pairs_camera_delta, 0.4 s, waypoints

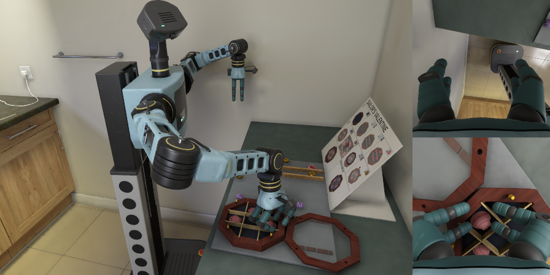R 204 271 867, 14 95 27, -87 25 -43, 31, tips 19 -24 109, 19 24 109, -19 24 109, -19 -23 109. L 153 -210 1404, 4 89 44, -11 45 -89, 112, tips 19 66 131, 19 -66 131, -19 -66 131, -19 66 131. Base. Camera 662, -4 -90 -44

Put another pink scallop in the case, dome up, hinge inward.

R: position x=+0 y=-9 z=-4 rotation rx=+0.0 ry=-0.9 rz=-0.4 grip=+7 thumb thumb_x=+0 thumb_y=-3 thumb_z=+2 index index_x=+0 index_y=+3 index_z=+2 middle middle_x=+0 middle_y=+3 middle_z=+2 ring ring_x=+0 ring_y=-8 ring_z=+4 | L: position x=+0 y=+0 z=+1 rotation rx=-0.2 ry=+0.1 rz=-0.1 grip=-1 thumb thumb_x=+0 thumb_y=+0 thumb_z=+0 index index_x=+0 index_y=+0 index_z=+1 ring ring_x=+0 ring_y=+0 ring_z=+0 | base forward=+0 left=+0 turn_left=+0.0
